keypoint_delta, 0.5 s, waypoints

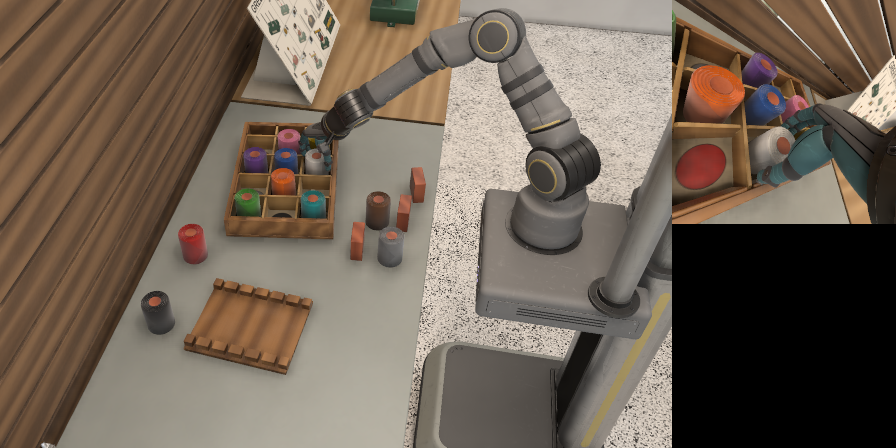R -43 1007 1201, 1 100 0, -68 1 73, 64, tips 12 1 105, 18 77 105, 3 77 106. Base. Camera 1878, 0 71 70, 100 0 0

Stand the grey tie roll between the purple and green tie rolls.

R527453460491500488507500512t500500500i500501500m500501500
